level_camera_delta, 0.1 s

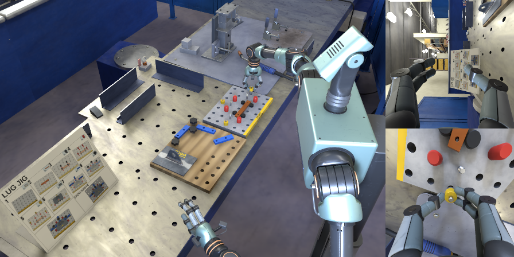R 293 1229 1688, 0 100 0, -99 0 12, 14, tips 0 -16 145, 12 16 146, -12 15 146. L -57 1027 727, -57 -2 82, -5 100 -2, 55, tips 0 37 145, 12 -35 146, -12 -35 146. Base. Camera 1283, -2 67 74, 100 3 0

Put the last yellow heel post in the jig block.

R500501500500500502486t500512495i500491497m500489496 L500500500500500500501i500500500m500500500 B500500500
